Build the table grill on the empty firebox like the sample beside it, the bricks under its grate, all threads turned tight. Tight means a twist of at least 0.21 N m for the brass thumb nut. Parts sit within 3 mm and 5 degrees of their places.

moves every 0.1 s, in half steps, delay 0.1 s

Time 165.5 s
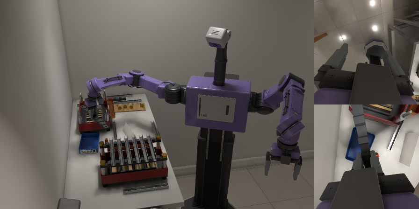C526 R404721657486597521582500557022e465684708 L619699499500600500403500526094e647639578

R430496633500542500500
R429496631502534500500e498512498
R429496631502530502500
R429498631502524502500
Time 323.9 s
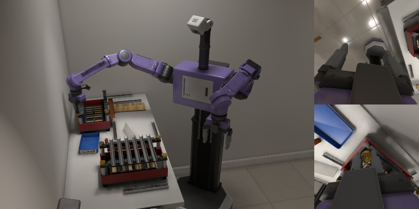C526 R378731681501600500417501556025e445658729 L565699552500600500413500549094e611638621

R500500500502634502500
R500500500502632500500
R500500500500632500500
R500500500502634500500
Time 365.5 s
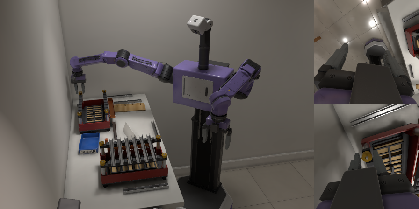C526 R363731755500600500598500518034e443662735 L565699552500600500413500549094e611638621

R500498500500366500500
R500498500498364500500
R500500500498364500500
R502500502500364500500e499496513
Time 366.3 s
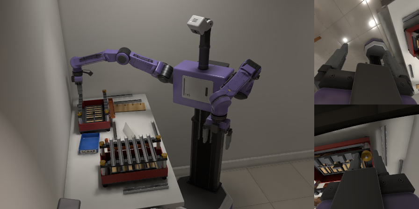C526 R363731755500600500469500595034e444660741 L565699552500600500413500549094e611638621

R500500500500364500500
R500498500500364500500
R500498500500372500500
R502500500500412500500
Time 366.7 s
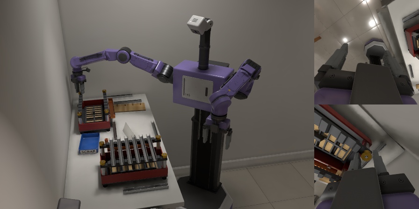C526 R363731755500600500408500539034e445659745 L565699552500600500413500549094e611638621

R500500500500458500500
hold
R500500500
hold
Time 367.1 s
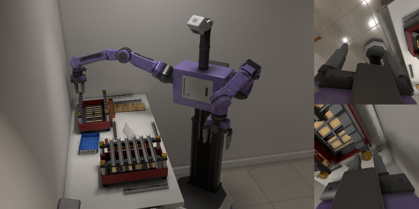C526 R363731755500600500401500511034e445660747 L565699552500600500413500549094e611638621

R500500500500502500466
R500498500500516500500
R500500500500536500500
R500500500500570500500
R500500500502600500500
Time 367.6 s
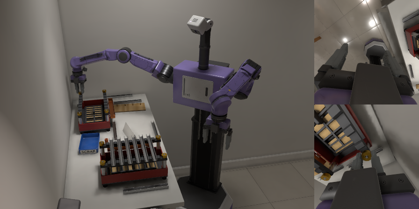C526 R363731755500600500402500521025e445660746 L565699552500600500413500549094e611638621

R500500500502618500500
R500500500502624500500
R498500500502626502500
R498500502502626502500
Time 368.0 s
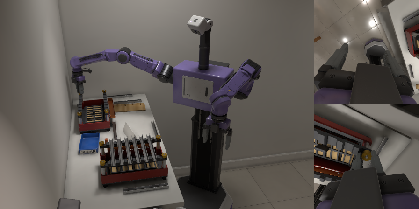C526 R363731755501600500436500577025e444660743 L565699552500600500413500549094e611638621

R498500502502626502500
R498500502502626502500
R498500502502626500500e499506476
R498500502502626500500
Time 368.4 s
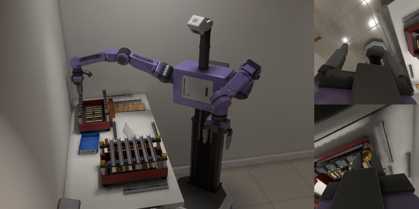C526 R363731755500600500511500599025e444660740 L565699552500600500413500549094e611638621

R498500502502624500500
R498500502502618502500
R498500502502582502500
hold
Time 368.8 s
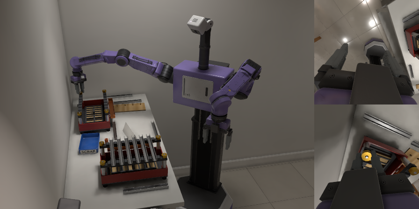C526 R363731755501600500577500563025e443661737 L565699552500600500413500549094e611638621

hold
hold
R499498504500514500500
R499498504500534500500
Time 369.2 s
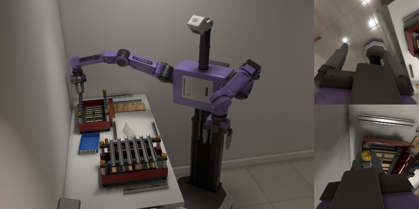C526 R363731755500600500587500548025e443661736 L565699552500600500413500549094e611638621

R499498504502566500500
R499500504502582500500
R499498504502566500500
hold
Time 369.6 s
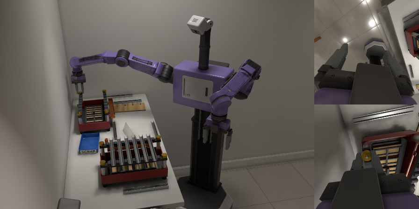C526 R363731755501600500599500517025e443662735 L565699552500600500413500549094e611638621

hold
hold
R499498504502486502510
R499498504500464502509
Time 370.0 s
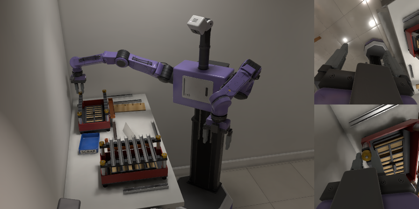C526 R363731755501600500600499502025e443662735 L565699552500600500413500549094e611638621

R501498504500424500500
R502502502500390498500
R502500500500366500500e501496506
R500500498500360500500
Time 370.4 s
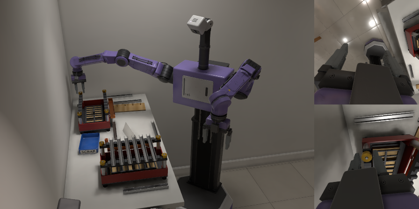C526 R363731755500600500591500541034e443661737 L565699552500600500413500549094e611638621

R500498498500358500500
R500500500500360500500
R500498500500360500500
R502500500500360498500
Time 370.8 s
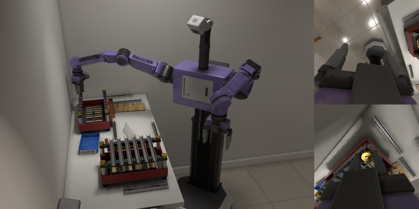C526 R363731755500600501526499597034e444660738 L565699552500600500413500549094e611638621

R502500500500360498500
R500500500500368500500
R500500500498408500500
hold
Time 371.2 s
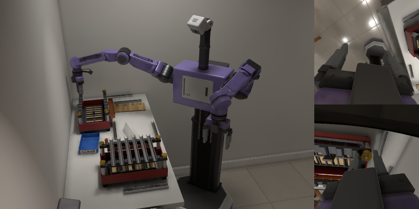C526 R363731755500600501443500582034e444660742 L565699552500600500413500549094e611638621

R500498500500488500500
R500498500
hold
hold
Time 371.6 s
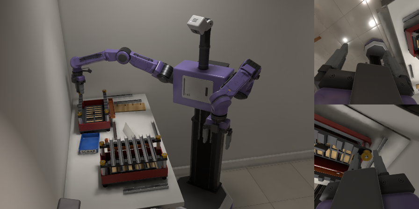C526 R363731755500600500428500569034e444660743 L565699552500600500413500549094e611638621

R500500500500516500466
R500500500500532500500
R500500502500546500500
R500500502500550500500
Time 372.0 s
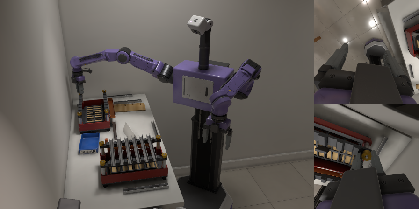C526 R363731755500600500434500575025e444660743 L565699552500600500413500549094e611638621

R500500502500536500500
R498500502500520500500
hold
hold
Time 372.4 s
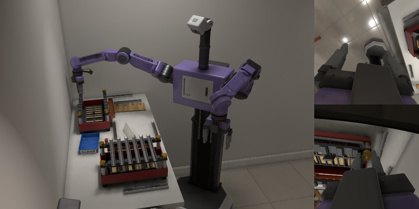C526 R363731755500600500451500587026e444660742 L565699552500600500413500549094e611638621

hold
R498500500500502500510
R498500500500502500509
hold
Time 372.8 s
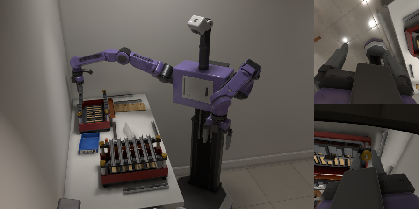C526 R363730755500600500452500588036e444660742 L565699552500600500413500549094e611638621

hold
hold
hold
hold
R502474502
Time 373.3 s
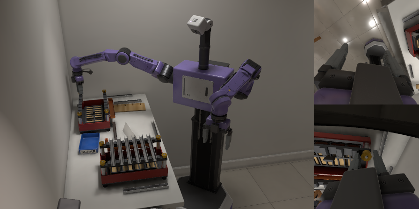C526 R363731755501600500453500588035e444660742 L565699552500600500413500549094e611638621

R506454507500502500500
R527454529500510502500
R554482555500518500500
R575520575500524500500e536436506
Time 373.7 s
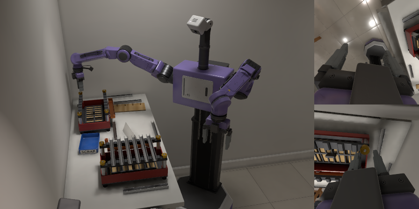C526 R365724758500600500456500590035e446656743 L565699552500600500413500549094e611638621

R578550583500524500500e525458494
R576572581502524500500e515476493
R568584575502524500500e503496495
R557598561500520500500e489516498
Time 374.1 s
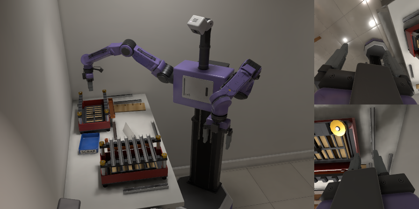C526 R379734772500600500470500595035e451647743 L565699552500600500413500549094e611638621

R543604545500514500500
R527594527500508500500
R513572513
R505540503
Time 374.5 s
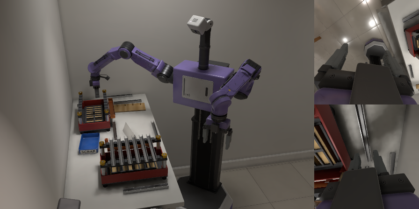C526 R386751780500600500478500598035e449651744 L565699552500600500413500549094e611638621

hold
hold
R500498500
hold
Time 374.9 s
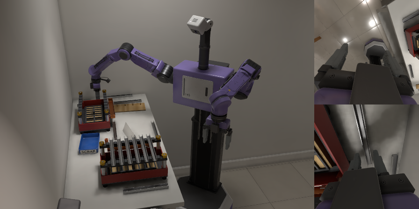C526 R387755780500600500478500598035e447654745 L565699552500600500413500549094e611638621

hold
R500518500
R500534500
R502546500
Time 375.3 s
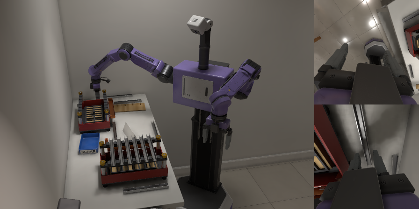C526 R387756780500600500478500598035e447654745 L565699552500600500413500549094e611638621

R500546500
R500540500
R500532500
hold
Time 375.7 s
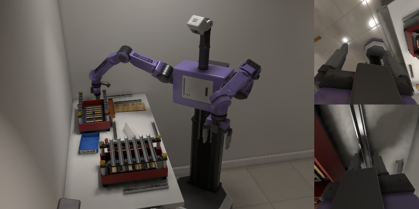C526 R387764780500600500478500598035e445659747 L565699552500600500413500549094e611638621

R500506500
R500500500
R500500500502500500466
hold
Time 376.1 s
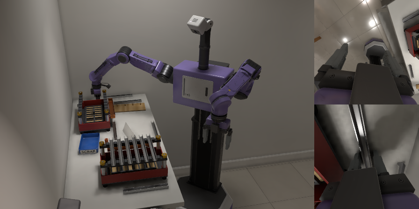C526 R387766780500600500478500598035e445660747 L565699552500600500413500549094e611638621

hold
hold
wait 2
R500472500
R500442500
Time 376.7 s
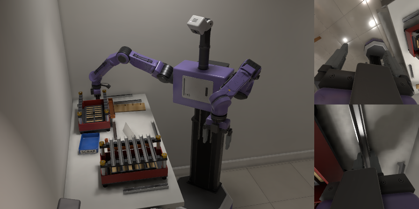C526 R387766780500600501478499598020e445660747 L565699552500600500413500549094e611638621

R500402500
R502378500
R502360498
R502358498
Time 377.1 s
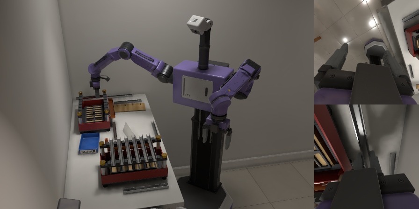C526 R386748780500600501478499598020e448652744 L565699552500600500413500549094e611638621

R505362487e536444467
R512372471e536450451
R526404433e542448431
R537442401500502498500e548452423
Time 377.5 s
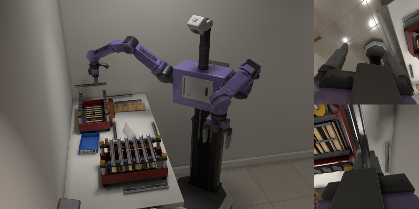C526 R388724777500600501479499598020e455641739 L565699552500600500413500549094e611638621

R547486381e547460419
R547514381e542472423
R539526401500502500500
R527524428
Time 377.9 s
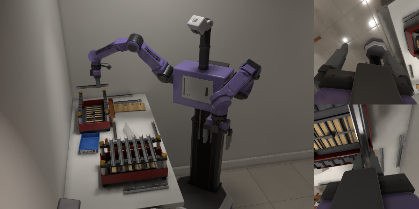C526 R395722757500600501479499598020e464633724 L565699552500600500413500549094e611638621

R515514460
hold
hold
hold
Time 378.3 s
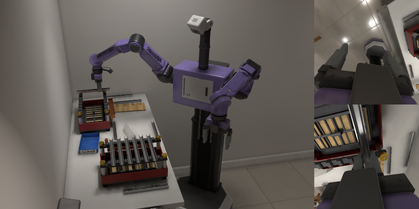C526 R398724749500600501480499598020e467632718 L565699552500600500413500549094e611638621

R500518500498500500500
R500534500
R502538500
R500526500
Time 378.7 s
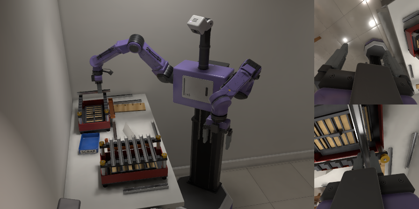C526 R398728749500600500480500598020e466633719 L565699552500600500413500549094e611638621

R500522500
R502522500
R502518500
hold
